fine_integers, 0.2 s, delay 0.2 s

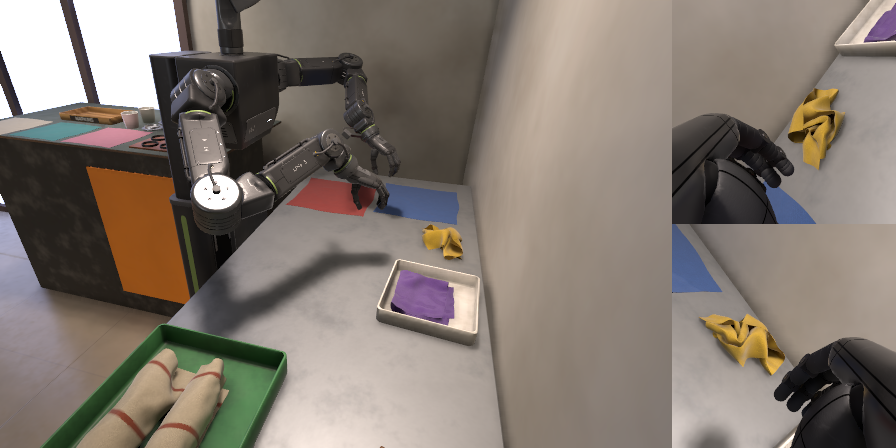R 478 -123 963, 12 5 -99, 92 37 13, 39, tips 13 14 104, 18 65 105, 3 66 105, -11 66 102, -23 68 92. L 478 128 962, 13 -5 -99, -92 37 -14, 40, tips 13 -13 104, 18 -66 105, 3 -66 105, -11 -66 102, -23 -67 92. Base. Camera 612 -1008 1383, -21 85 -48, 97 26 3
47822,-12316,96333,17179,25378,1758,3932,1271,1359,10407,1760,6514,10479,338,6589,10504,-1051,6616,10215,-2339,6779,9211,47795,12834,96220,-17153,25361,-1746,4011,1260,-1323,10434,1803,-6605,10501,328,-6584,10503,-1086,-6577,10231,-2262,-6724,9203,0,0,0

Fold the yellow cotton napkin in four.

48533,-11644,96078,16740,25503,2158,3907,1280,1391,10408,1757,6467,10476,343,6561,10498,-1048,6620,10212,-2336,6794,9210,49287,12840,95860,-16469,25591,-2418,3986,1271,-1304,10435,1800,-6608,10499,331,-6587,10500,-1083,-6581,10228,-2263,-6738,9201,0,13,0
